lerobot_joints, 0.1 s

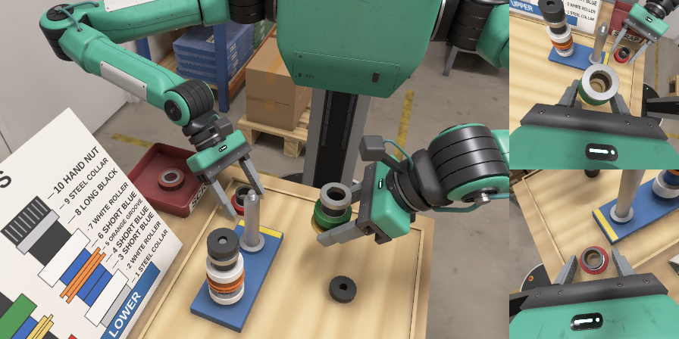R joints 76 62 -87 130 -108 46 9, 496 -133 29, 32 59 -74, 88 -47 1, 68. L joints 85 38 -78 99 110 -64 147, 594 31 132, -2 -67 -74, -100 1 1, 57. Torso joints 554. Camera 1002 25 613, -70 -19 -69, -26 96 0
{"right_j1.pos": 76.1, "right_j2.pos": 61.6, "right_j3.pos": -86.7, "right_j4.pos": 130.1, "right_j5.pos": -107.6, "right_j6.pos": 45.7, "right_j7.pos": 9.0, "right_grip.pos": 61, "left_j1.pos": 84.9, "left_j2.pos": 37.7, "left_j3.pos": -77.9, "left_j4.pos": 99.2, "left_j5.pos": 109.5, "left_j6.pos": -63.5, "left_j7.pos": 146.7, "left_grip.pos": 52, "t1.pos": 554.5}

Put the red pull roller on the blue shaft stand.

{"right_j1.pos": 75.9, "right_j2.pos": 61.6, "right_j3.pos": -86.7, "right_j4.pos": 130.2, "right_j5.pos": -107.9, "right_j6.pos": 45.6, "right_j7.pos": 9.1, "right_grip.pos": 38, "left_j1.pos": 85.0, "left_j2.pos": 37.8, "left_j3.pos": -77.9, "left_j4.pos": 99.3, "left_j5.pos": 109.6, "left_j6.pos": -63.5, "left_j7.pos": 146.7, "left_grip.pos": 42, "t1.pos": 554.6}
